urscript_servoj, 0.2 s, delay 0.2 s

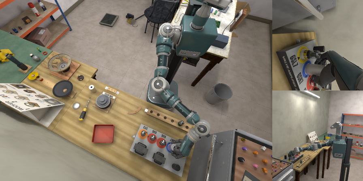R joints 68 0 -66 57 7 -89 31, 714 -16 84, 5 -61 -79, 100 7 1, 33, tips 14 20 124, 24 68 126, 6 68 125, -11 43 56, -22 42 51. Torso joints 647. Base. Camera 765 -242 891, -43 -7 -90, -18 98 1
servoj([1.1819, 0.0075, -1.1578, 0.9884, 0.1265, -1.5568, 0.5370])
rq_move(168)
set_thumb([0.014, 0.020, 0.124])
set_index([0.024, 0.068, 0.126])
set_middle([0.006, 0.068, 0.125])
set_ring([-0.011, 0.043, 0.056])
set_little([-0.022, 0.042, 0.051])
set_torso([0.647])
set_base([0.000, 0.000, 0.0000])

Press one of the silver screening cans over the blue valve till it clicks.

servoj([1.1700, 0.0061, -1.1616, 0.9774, 0.1217, -1.5426, 0.5436])
rq_move(210)
set_thumb([0.018, 0.055, 0.113])
set_index([0.021, 0.049, 0.120])
set_middle([0.006, 0.053, 0.119])
set_ring([-0.011, 0.043, 0.057])
